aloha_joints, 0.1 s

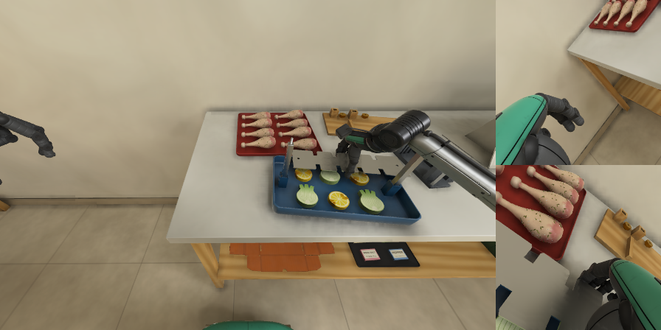R joints 46 58 -34 107 43 -74 41, 570 -304 32, -1 1 -100, 99 -12 -1, 81, tips 15 -1 124, 21 95 125, 4 95 126, -12 95 121, -27 92 108. L joints 81 114 -56 123 111 -62 -9, 392 408 204, 1 0 -100, -94 34 -1, 64, tips 15 -7 124, 24 -86 126, 6 -86 126, -10 -40 66, -21 -39 59. Torso joints 197. Base. Head 0 34. Camera 168 0 426, 71 0 -71, 0 -100 0
[1.410, 1.996, -0.977, 2.141, 1.937, -1.077, -0.161, 0.67, 0.015, -0.007, 0.124, 0.024, -0.086, 0.126, 0.006, -0.086, 0.126, -0.010, -0.040, 0.066, -0.021, -0.039, 0.059, 0.800, 1.009, -0.588, 1.869, 0.758, -1.297, 0.709, 0.84, 0.015, -0.001, 0.124, 0.021, 0.095, 0.125, 0.004, 0.095, 0.126, -0.012, 0.095, 0.121, -0.027, 0.092, 0.108, 0.197, 0.000, 0.000, 0.000, 0.002, 0.601]

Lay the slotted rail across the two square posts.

[1.410, 1.997, -0.977, 2.141, 1.938, -1.077, -0.162, 0.67, 0.015, -0.008, 0.124, 0.024, -0.086, 0.126, 0.006, -0.086, 0.126, -0.010, -0.040, 0.066, -0.021, -0.039, 0.059, 0.799, 1.010, -0.587, 1.871, 0.758, -1.297, 0.710, 0.75, 0.016, 0.014, 0.126, 0.020, 0.090, 0.127, 0.004, 0.096, 0.126, -0.012, 0.094, 0.121, -0.028, 0.096, 0.107, 0.197, 0.000, 0.000, 0.000, -0.001, 0.601]
